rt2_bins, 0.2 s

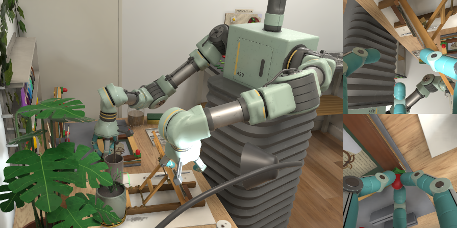R 566 -240 58, 10 -3 -99, 98 17 9, 10, tips 0 -15 145, 9 4 144, -13 7 145. L 505 157 235, -49 -45 -75, 87 -35 -36, 61, tips 0 39 147, 33 -19 146, -33 -19 146. Base. Camera 1058 807 763, -55 -72 -42, -81 58 6

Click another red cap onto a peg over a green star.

0 129 128 131 128 128 128 227 128 128 128 127 128 127 129 130 128 128 128 128 128 128 128 145 128 128 128 128 128 128 128 128 128 128 128 128
